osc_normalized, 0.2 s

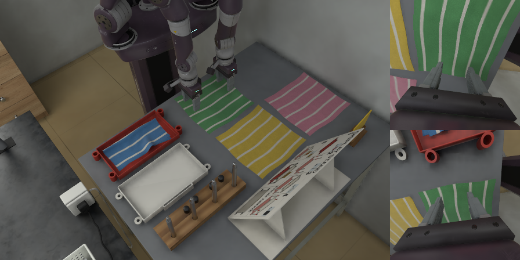R 294 -45 79, 0 0 -100, -100 -8 0, 57. L 284 127 79, 0 -1 -100, -100 -9 0, 57. Base. Camera 1123 -462 1122, -54 27 -80, 54 84 -8

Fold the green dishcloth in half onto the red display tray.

[-0.004, 0.084, -0.131, 0.000, 0.000, 0.000, -0.22, -0.014, 0.087, -0.132, 0.000, 0.000, 0.000, -0.22, 0.000, 0.000, 0.000]
